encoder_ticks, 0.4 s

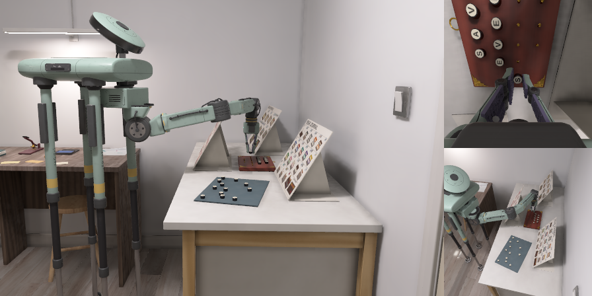R joints -19 102 -96 64 104 -91 157, 628 499 66, 0 -1 -100, -96 -26 0, 16. Torso joints 610. Base. Camera 1022 -1515 462, -26 95 -19, 96 27 1
1832,3212,959,2778,3227,1016,3838,16,610,0,0,2048

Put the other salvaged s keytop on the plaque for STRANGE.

1825,3209,958,2771,3222,1020,3845,9,610,0,0,2048
